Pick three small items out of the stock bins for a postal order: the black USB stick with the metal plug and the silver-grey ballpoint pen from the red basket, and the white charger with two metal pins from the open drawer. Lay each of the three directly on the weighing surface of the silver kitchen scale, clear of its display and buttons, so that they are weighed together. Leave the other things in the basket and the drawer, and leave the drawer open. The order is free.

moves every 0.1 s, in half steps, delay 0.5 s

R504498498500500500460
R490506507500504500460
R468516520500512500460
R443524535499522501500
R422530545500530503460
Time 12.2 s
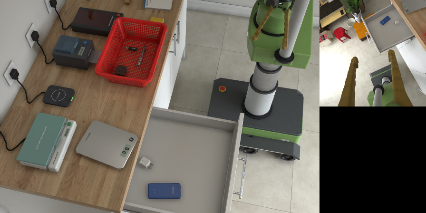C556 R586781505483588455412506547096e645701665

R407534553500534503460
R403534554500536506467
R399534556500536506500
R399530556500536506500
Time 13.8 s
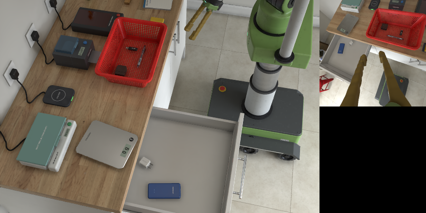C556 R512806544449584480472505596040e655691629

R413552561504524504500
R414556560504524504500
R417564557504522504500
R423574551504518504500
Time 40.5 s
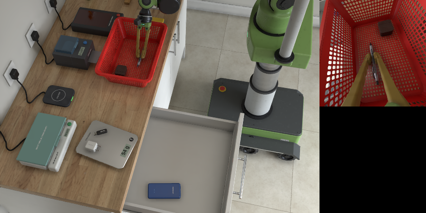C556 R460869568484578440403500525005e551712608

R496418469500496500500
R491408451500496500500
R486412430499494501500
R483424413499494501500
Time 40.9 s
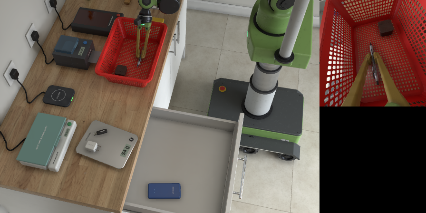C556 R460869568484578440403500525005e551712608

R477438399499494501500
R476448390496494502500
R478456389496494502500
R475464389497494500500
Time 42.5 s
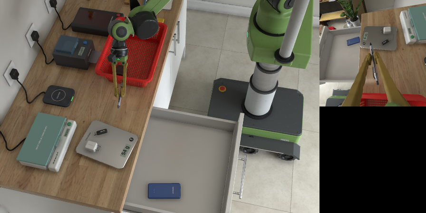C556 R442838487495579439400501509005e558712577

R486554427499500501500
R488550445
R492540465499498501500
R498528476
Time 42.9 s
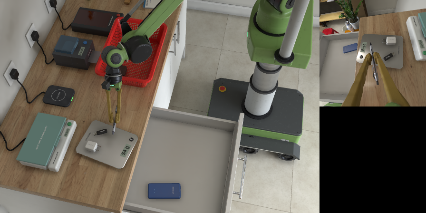C556 R438848466496579439400501508005e548725564

R501514487
hold
hold
R501500499
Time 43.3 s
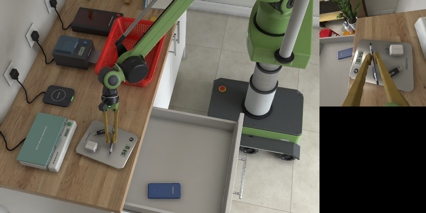C556 R434861448496579438400501507005e542738553

R500500500
R497502503
R497504503
R499506499
R501506499
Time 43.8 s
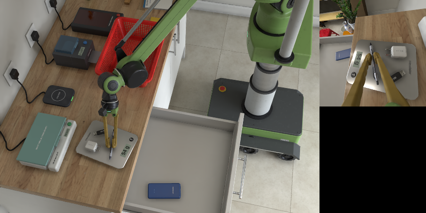C556 R434864446496578438400500506005e540742551

R503506500
R503498500
hold
hold
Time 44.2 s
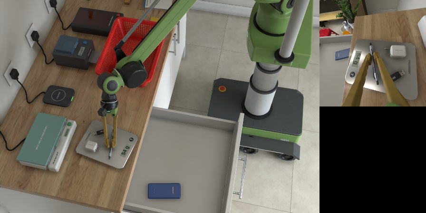C556 R433865447496578438400500506005e539743551

hold
hold
hold
R500498500500500500530
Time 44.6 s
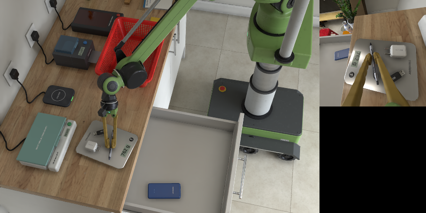C556 R433866447496578438400500506005e539744551

hold
hold
hold
hold
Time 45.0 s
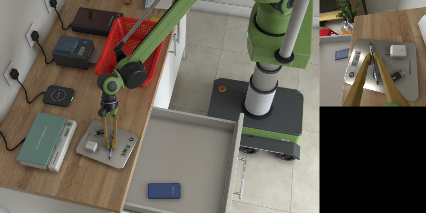C556 R433866447496578438400500506005e539743551

hold
hold
hold
R503492500
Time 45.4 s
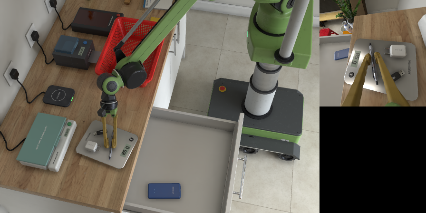C556 R433866447496578438400500506015e539744551

R503468506
R506440514
R515416525
R525406532
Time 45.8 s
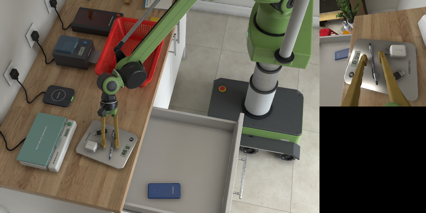C556 R433866447496578438400500506036e539744551

R537404537
R545412539
R549426538
R548438534
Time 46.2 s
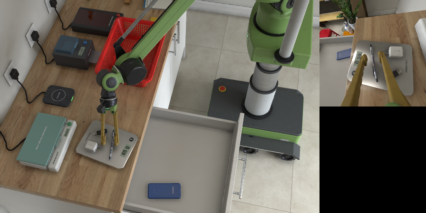C556 R433859448496578438400500506036e541739553

R538454524
R526468516
R513484507
hold
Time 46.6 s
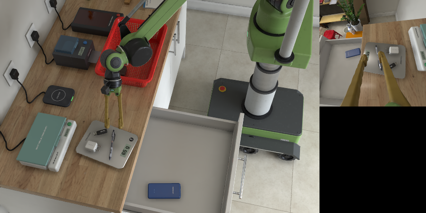C556 R440839457496578438400500507036e552723561

R501500499
hold
R503498500501500501500
hold
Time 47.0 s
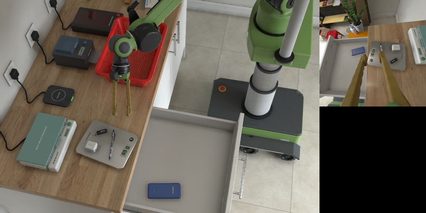C556 R448829463496578438400500507036e561714567

hold
hold
hold
hold
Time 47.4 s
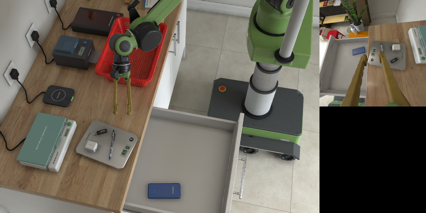C556 R448828463496578438400500506036e561713568

hold
hold
hold
hold
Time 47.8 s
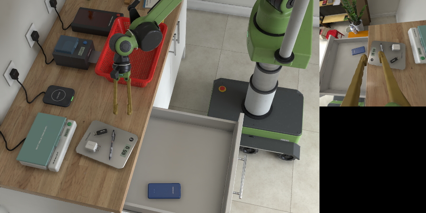C556 R448828463496579439400500506036e561713567

hold
hold
hold
hold
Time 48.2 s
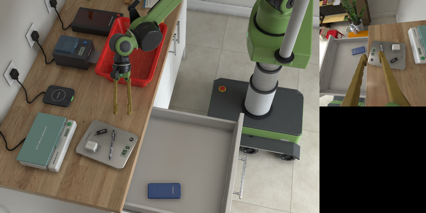C556 R448828463496579438400500506036e561713567

done
